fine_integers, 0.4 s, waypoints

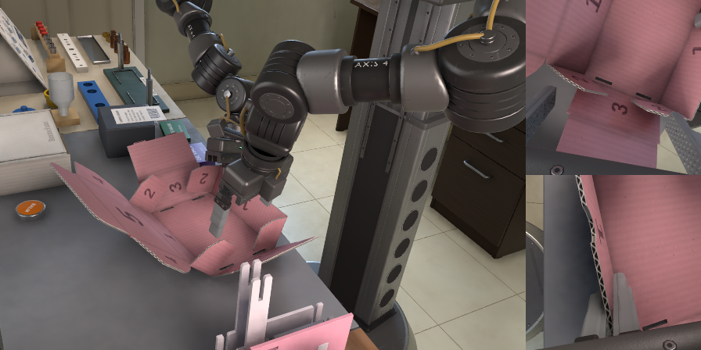R 356 -49 21, 30 34 -89, 95 -2 31, 3. L 466 117 130, -1 -26 -96, -99 -13 5, 110. Base. Camera 962 666 668, -59 -61 -53, -76 65 10
35575,-4920,2067,-21098,-21842,-7275,260,46554,11674,12992,22081,-19155,2434,11000,0,0,0

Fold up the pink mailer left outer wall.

35546,-4901,1758,-21056,-21834,-7212,0,49563,11180,8907,20587,-20787,557,11000,-7,0,3
